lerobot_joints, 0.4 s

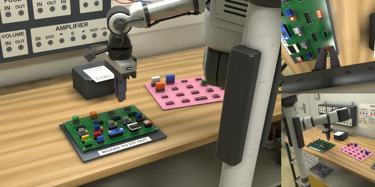R joints 68 100 -101 122 -87 76 -22, 647 -60 76, 0 -1 -100, 97 -26 0, 11. Torso joints 611. Base. Camera -144 604 628, 64 -61 -47, -68 -73 2
{"j1.pos": 67.6, "j2.pos": 99.8, "j3.pos": -100.8, "j4.pos": 121.7, "j5.pos": -87.5, "j6.pos": 76.1, "j7.pos": -22.1, "grip.pos": 10, "t1.pos": 611.0, "forward.pos": 0.0, "left.pos": 0.0, "turn_left.pos": 0.0}

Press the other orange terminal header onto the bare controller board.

{"j1.pos": 63.1, "j2.pos": 98.0, "j3.pos": -101.3, "j4.pos": 120.8, "j5.pos": -88.9, "j6.pos": 76.1, "j7.pos": -19.0, "grip.pos": 0, "t1.pos": 611.0, "forward.pos": -0.1, "left.pos": 0.0, "turn_left.pos": 0.0}
